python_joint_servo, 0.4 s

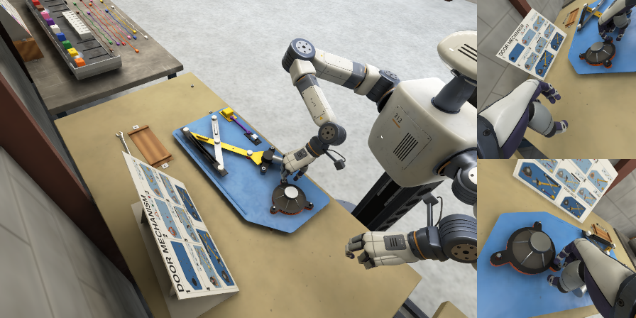R joints 105 25 -108 124 57 -80 104, 471 -30 56, 0 0 -100, 100 1 0, 15, tips 15 26 124, 16 68 125, 7 44 74, -10 40 66, -22 39 59. L joints 59 87 -39 131 90 -71 21, 421 299 163, 0 -1 -100, -91 42 0, 47, tips 15 -16 124, 24 -78 125, 6 -78 125, -10 -41 66, -21 -39 60. Torso joints 617. Base. Camera 837 440 826, -21 -60 -77, -97 25 6
right.servo_j([1.829, 0.441, -1.884, 2.161, 1.000, -1.392, 1.819])
right.gripper.move(0.015)
right.move_thumb(0.015, 0.026, 0.124)
right.move_index(0.016, 0.068, 0.125)
right.move_middle(0.007, 0.044, 0.074)
right.move_ring(-0.010, 0.040, 0.066)
right.move_little(-0.022, 0.039, 0.059)
left.servo_j([1.037, 1.514, -0.687, 2.294, 1.565, -1.241, 0.367])
left.gripper.move(0.047)
left.move_thumb(0.015, -0.016, 0.124)
left.move_index(0.024, -0.078, 0.125)
left.move_middle(0.006, -0.078, 0.125)
left.move_ring(-0.010, -0.041, 0.066)
left.move_little(-0.021, -0.039, 0.060)
torso.move(0.617)
base.move(0.000, 0.000, 0.000)

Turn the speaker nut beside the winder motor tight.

right.servo_j([1.829, 0.459, -1.891, 2.166, 0.993, -1.384, 1.810])
right.gripper.move(0.016)
right.move_thumb(0.015, 0.025, 0.125)
right.move_index(0.014, 0.069, 0.126)
right.move_middle(0.006, 0.043, 0.074)
right.move_ring(-0.010, 0.040, 0.065)
right.move_little(-0.021, 0.039, 0.058)
left.servo_j([1.036, 1.514, -0.688, 2.295, 1.564, -1.239, 0.367])
left.gripper.move(0.046)
